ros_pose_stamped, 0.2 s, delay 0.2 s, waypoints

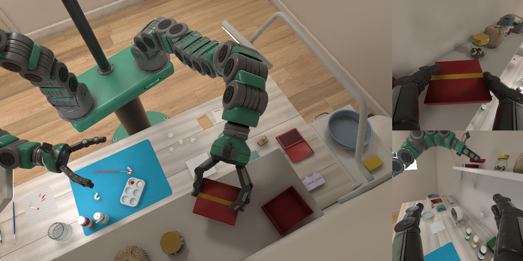R 532 -243 1171, 68 73 -7, 74 -67 13, 126, tips 0 -75 146, 12 74 147, -12 74 147. L 869 -42 1287, 50 -74 -44, -85 -52 -9, 87, tips 0 56 146, 12 -39 147, -12 -56 146. Camera 972 -145 1938, -38 24 -89, 61 79 -5
right_pose: {position: {x: 0.5323, y: -0.2427, z: 1.1711}, orientation: {x: -0.650, y: -0.336, z: -0.641, w: 0.234}}
right_gripper: {position: 0.1261}
right_thumb: {thumb_x: 0.0000, thumb_y: -0.0749, thumb_z: 0.1456}
right_index: {index_x: 0.0115, index_y: 0.0736, index_z: 0.1467}
right_middle: {middle_x: -0.0115, middle_y: 0.0736, middle_z: 0.1467}
left_pose: {position: {x: 0.8685, y: -0.0415, z: 1.2872}, orientation: {x: 0.728, y: -0.437, z: 0.479, w: 0.223}}
left_gripper: {position: 0.0865}
left_thumb: {thumb_x: 0.0000, thumb_y: 0.0560, thumb_z: 0.1458}
left_index: {index_x: 0.0115, index_y: -0.0391, index_z: 0.1465}
left_middle: {middle_x: -0.0115, middle_y: -0.0562, middle_z: 0.1462}

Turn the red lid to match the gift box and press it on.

left_pose: {position: {x: 0.8862, y: -0.0237, z: 1.2876}, orientation: {x: 0.756, y: -0.387, z: 0.492, w: 0.191}}
left_gripper: {position: 0.0722}
left_thumb: {thumb_x: 0.0000, thumb_y: 0.0425, thumb_z: 0.1464}
left_index: {index_x: 0.0115, index_y: -0.0396, index_z: 0.1468}
left_middle: {middle_x: -0.0115, middle_y: -0.0368, middle_z: 0.1464}
